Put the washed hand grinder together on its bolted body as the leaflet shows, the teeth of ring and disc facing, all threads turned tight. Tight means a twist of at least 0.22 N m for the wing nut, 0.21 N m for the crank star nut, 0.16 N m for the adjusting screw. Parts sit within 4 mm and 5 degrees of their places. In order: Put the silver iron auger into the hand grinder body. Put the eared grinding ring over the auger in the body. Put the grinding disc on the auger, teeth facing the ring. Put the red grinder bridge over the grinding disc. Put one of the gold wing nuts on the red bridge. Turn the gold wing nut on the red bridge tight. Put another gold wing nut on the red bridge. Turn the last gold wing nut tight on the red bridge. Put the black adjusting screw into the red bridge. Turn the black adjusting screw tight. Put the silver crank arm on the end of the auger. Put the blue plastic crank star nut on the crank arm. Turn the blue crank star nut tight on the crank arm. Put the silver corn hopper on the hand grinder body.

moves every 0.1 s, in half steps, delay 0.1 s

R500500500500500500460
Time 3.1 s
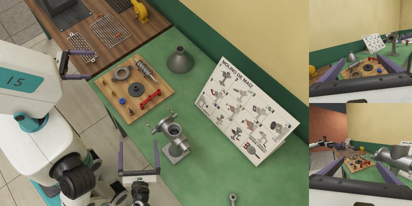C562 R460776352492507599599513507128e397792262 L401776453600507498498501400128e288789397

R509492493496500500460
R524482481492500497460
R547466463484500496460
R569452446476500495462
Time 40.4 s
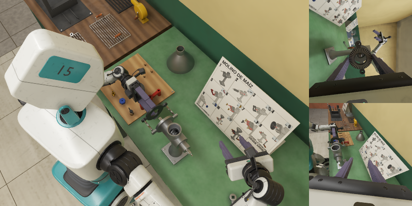C562 R547738335484564575598500521060e511747257 L478775384560499420500400501090e364793429

L507500491
L507498491
L505498491
L507498493
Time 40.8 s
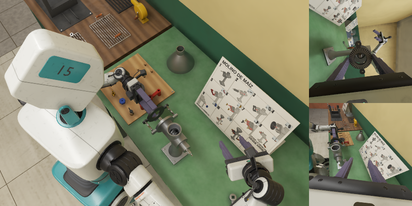C562 R547738335484564575598500521060e511747257 L479775382560499420500400501090e366793428

L507498493
L507500491
L505498491
L505498491
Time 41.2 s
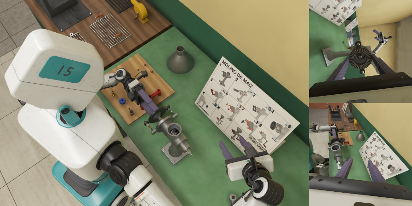C562 R547738335484564575598500521060e511747257 L481775380560499420500400501090e367793428

L507498491
L507500491
L507500493
L505498493
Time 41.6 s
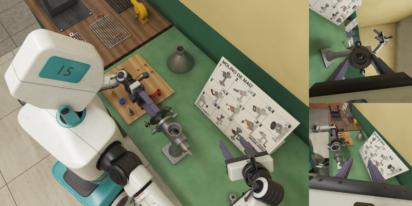C562 R547738335484564575598500521060e511747257 L482775378560499420500400501090e368794427

L505498493
L507498491
L507498491
L507500491
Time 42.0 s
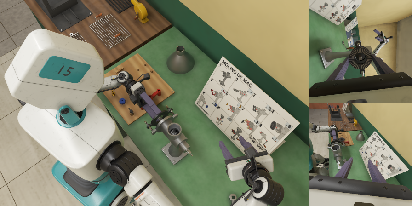C562 R547738335484564575598500521060e511747257 L484775376560499420500400501090e370794427

L505500493
L505498493
L507498491
L507498491
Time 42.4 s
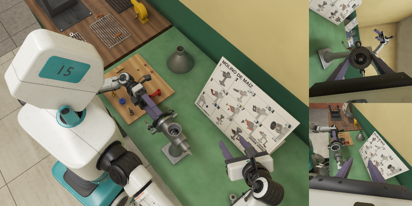C562 R547738335484564575598500521060e511747257 L485775374560499420500400501090e371794426

L507500491
L507500491
L505498493
L505498493
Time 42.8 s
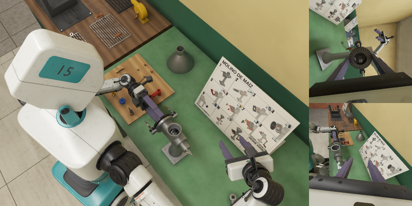C562 R547738335484564575598500521060e511747257 L486775372560499420500400501090e373794426

L505498491
L507500491
L505500495
L500500500
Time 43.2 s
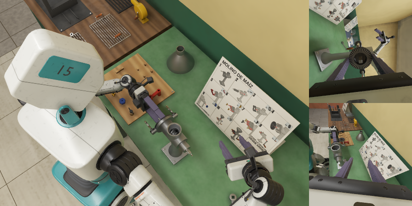C562 R546738335484564575598500521060e511747257 L487775371560499420500400501090e374794425

L500498500
hold
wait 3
L500498498500500500514
L500500500
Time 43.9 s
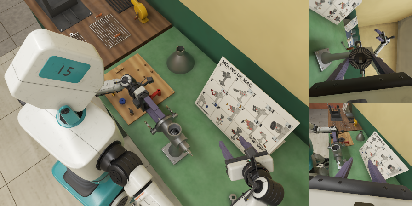C562 R547738335484564575598500521060e511747257 L487775371560499420500400501090e374794425

hold
hold
hold
L493500509
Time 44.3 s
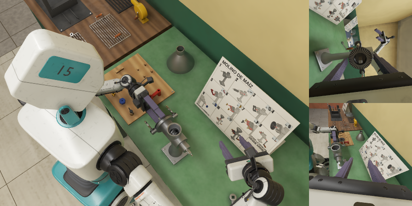C562 R547738335484564575598500521060e511747257 L487775371560499420500400501104e374794425

L481500524
L466502546502500498500
L450506567506498497460
L444516582519496492460
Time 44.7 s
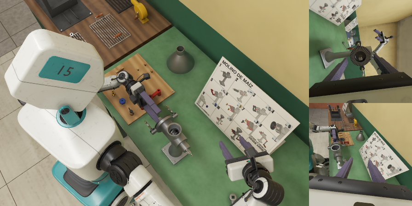C562 R547738335484564575598500521060e511747257 L482775379561500420500400500104e370794427

L445528590536496482460
L446544596555498474460
L448556601572498470462
L449560605580502467500
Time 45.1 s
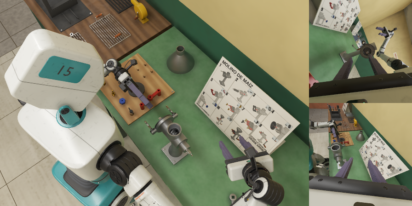C562 R547738335484564575598500521060e511747257 L470783399564516425486406468064e356789434

L449562607582508470500
L449562607582514472500
L447562606583518476500
L450556599577520481500
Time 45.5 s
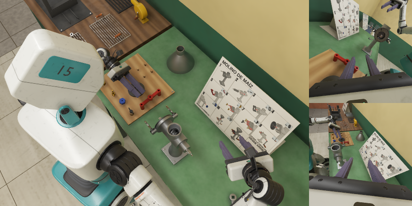C562 R547738335484564575598500521060e511747257 L459796422567543439464448423042e345781439

L457548588566522486500
L468538569554520490500
L476528549539516495500
L482520532525510497500
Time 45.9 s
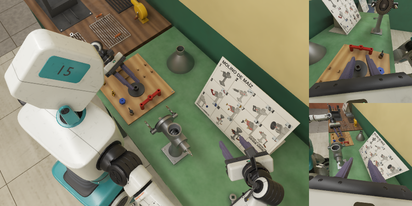C562 R547738335484564575598500521060e511747257 L450806440564561454448491415042e338776442

L489512521516506500500e498500500
L495506511
L498502502502502500500
hold
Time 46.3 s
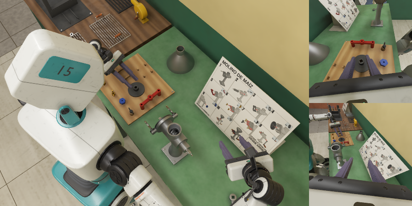C562 R547738335484564575598500521060e511747257 L448808444563565458444500417042e337775442

L500500500
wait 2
L502502498
L509520495502498500500
L515536492
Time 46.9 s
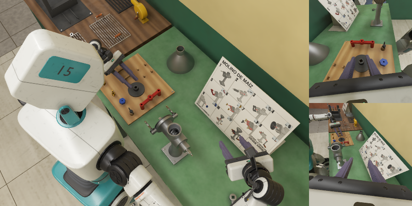C562 R547738335484564575598500521060e511747257 L448808443563565457444500417042e338775442

L513540493500498500500
L506534499
L500524500
L500516500
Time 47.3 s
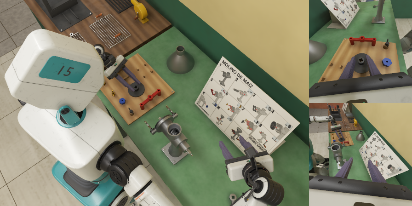C562 R547738335484564575598500521060e511747257 L450816442563566459445500416042e339778440

L500508500
hold
L500500500500500500460
L500500500500500500460
L500500500500500500460
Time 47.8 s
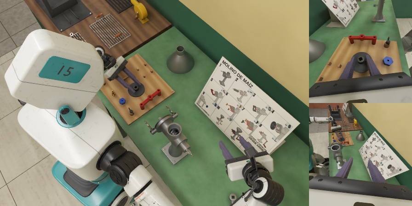C562 R547738335484564575598500521060e511747257 L450818442563566459445500416042e339779440

hold
L500500500500500500473
hold
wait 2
L500482500
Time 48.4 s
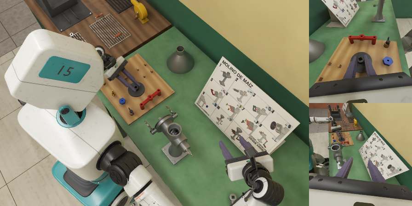C562 R547738335484564575598500521060e511747257 L450818442563566459445500416027e339779440

L500458500500498500500
L502430498498496502500
L505414491491490505500
L511420479480478512500
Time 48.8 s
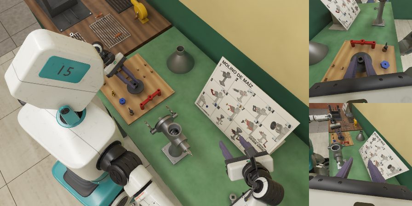C562 R547738335484564575598500521060e511747257 L450808442563566459447498415027e339776442

L516436466467466520500
L520454452456454527500
L525464443448444534500
L527470439443438536500
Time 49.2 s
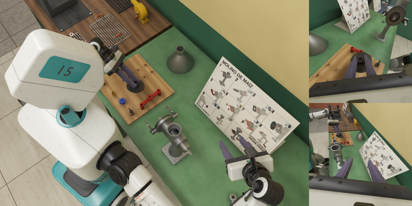C562 R547738335484564575598500521060e511747257 L454796433563567460476468408027e341773445

L527470439443436536500e534514500
L527470439443436536500
L527470439441436537500
L527470439441436537500
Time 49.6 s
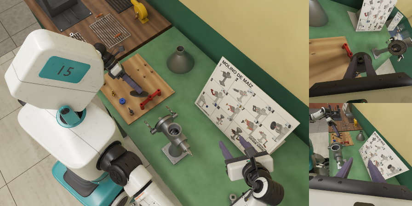C562 R547738335484564575598500521060e511747257 L460790420562568462531434432027e348775446

L527472439443436536500
L525470439443436536500
L525470439441436535500
L527470439442434533500e575520477
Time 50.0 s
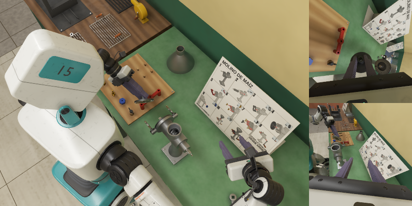C562 R547738335484564575598500521060e511747257 L466784407562569463571430487027e361778445

L527472439444436534500e578520471
L527474439450444530500e578514469
L529478441459454523500
L530486447474470515500
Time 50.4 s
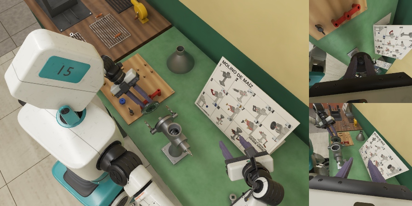C562 R547738335484564575598500521060e511747257 L472778393562570464577455544027e378782440

L530492455487486507500
L524496467
L517498478
L510498487
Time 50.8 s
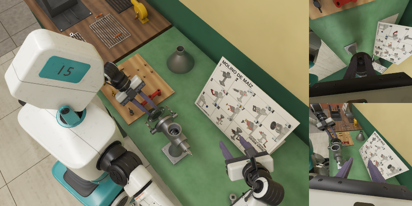C562 R547738335484564575598500521060e511747257 L478777384562570464574463556027e389782435

L505496491
hold
hold
hold
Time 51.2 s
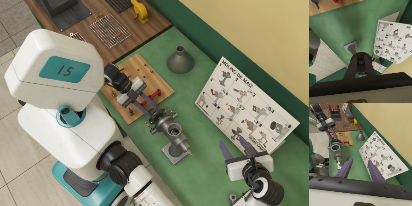C562 R547738335484564575598500521060e511747257 L479777383562570464574463556027e391782434

hold
L500498500
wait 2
L500498500498498500500
L502498498
L505498495
L507498493
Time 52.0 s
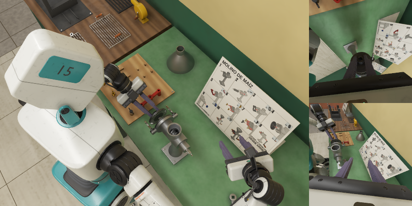C562 R547738335484564575598500521060e511747257 L479777383562570464574463556027e391783433

L507498491
L507498491
L505498491
L507498489
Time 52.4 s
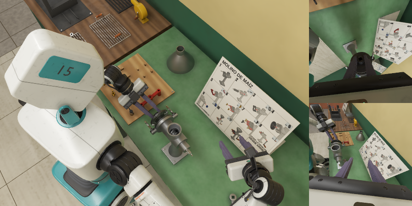C562 R547738335484564575598500521060e511747257 L481777381562570465574463556027e393782432

L500500502
hold
hold
hold
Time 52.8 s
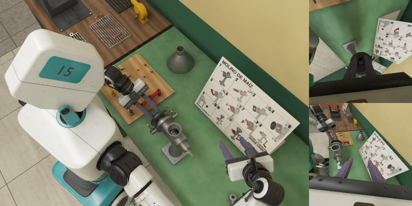C562 R547738335484564575598500521060e511747257 L481777381562570464574463556027e393782432

hold
hold
L498498498500500502500
L497500496498500504500
L498498496500500500500
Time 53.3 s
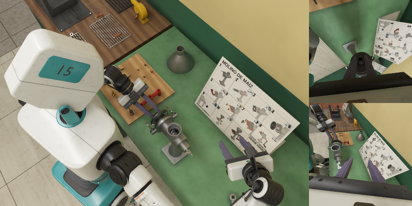C562 R547738335484564575598500521060e511747257 L481777381562570465574464557027e393782432

L498496496503500494500
L500496498505502495500
L500496498502502496500
L502496498498502500500
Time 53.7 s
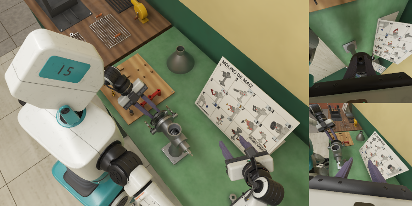C562 R547738335484564575598500521060e511747257 L481777381563570466573462556027e393782433

L502498500496500503500
L502500502496500503500
L502502502
L500502500500498496500
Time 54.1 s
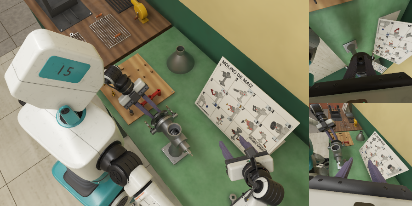C562 R547738335484564575598500521060e511747257 L481777381561571464575464556027e394782432

L498502500505498495500
L496502498504500497500
hold
L496500498498500504500
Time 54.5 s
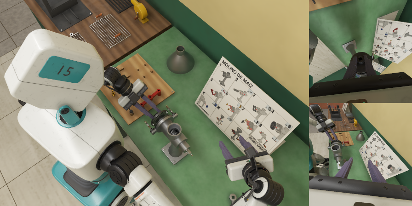C562 R547738335484564575598500521060e511747257 L481777381564569466573461556027e393783432

L496498498495500507500
L498496498
L500496498500502500500
L500496498503502494500
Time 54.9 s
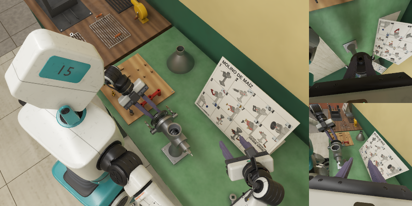C562 R547738335484564575598500521060e511747257 L481777381561571465574464557027e394782432

L502498500505502493500
L500498500503500494500
hold
hold
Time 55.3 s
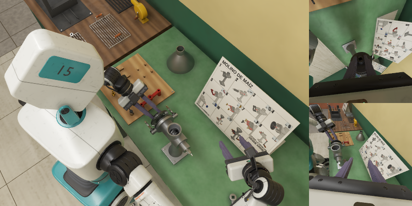C562 R547738335484564575598500521060e511747257 L481777381564569466573460555027e393782432

hold
L500498498498502502500
L501498494496502503500
L503498492496500503500
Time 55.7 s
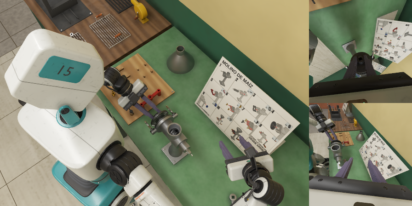C562 R547738335484564575598500521060e511747257 L481777380563570466573461556027e393782432

L503498490
L503498490
L503498490
L503498490
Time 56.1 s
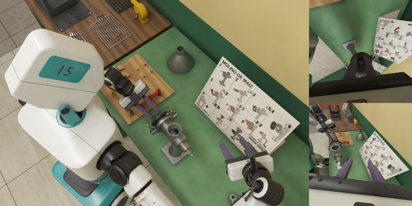C562 R547738335484564575598500521060e511747257 L482777379562570465574463556027e395782431

L503498490
L503498488
L505498489
L503498488
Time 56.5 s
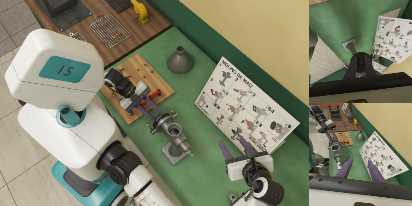C562 R547738335484564575598500521060e511747257 L483777377562570465574463556027e396782431

L503498490
L503498490
hold
L500498498
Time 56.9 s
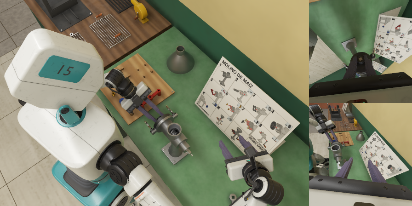C562 R546738335484564575598500521060e511747257 L484777377562570465574463556027e398782430

L498498498
hold
hold
hold
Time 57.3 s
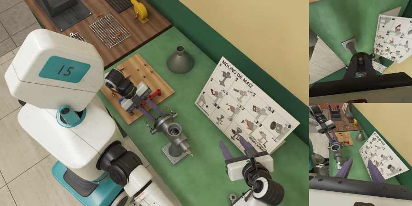C562 R547738335484564575598500521060e511747257 L484777377562570465574463556027e397782430

hold
L500500496500500500515
L498500496
hold
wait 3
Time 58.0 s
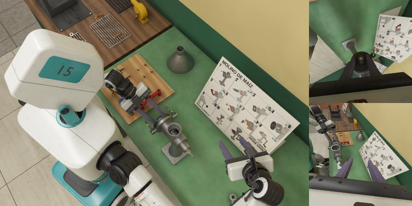C562 R547738335484564575598500521060e511747257 L484777376562570465574463556042e397782430

hold
L493500511
L481500526
L468502547504502500500
L458506563508506499500
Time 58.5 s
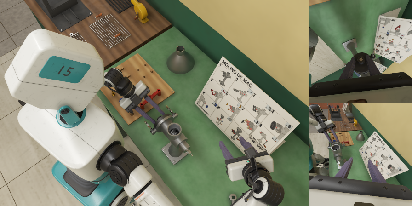C562 R547738335484564575598500521060e511747257 L482777378562570465574463556042e395782431

L461518570526514499500
L472532567546526499500
L484542567560536501500
L490546567568542504500
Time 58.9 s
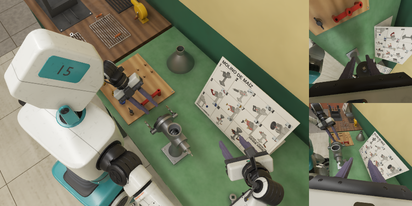C562 R546738335484564575598500521060e511747257 L474780393559576473579453539042e386779440

L490548567571548509500
L490548567571550513500
L490546567568552518500
L490544567566554524500
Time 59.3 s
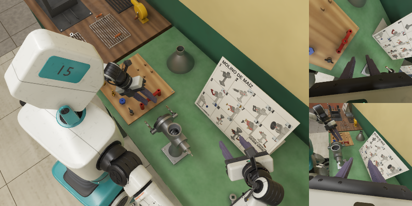C562 R547738335484564575598500521060e511747257 L472791407549587497585451483042e385769448

L491540559557548525500
L490534551548542524500
L493524539534532520500
L495518528524524515500
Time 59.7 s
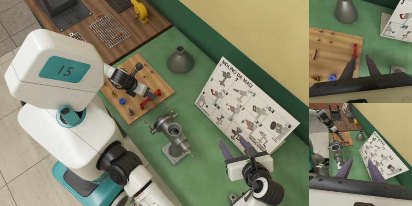C562 R547738335484564575598500521060e511747257 L470800420536591520576484437042e389759452

L496512518517516510500
L499506510509508507500
L500504504503504504500
L500502502
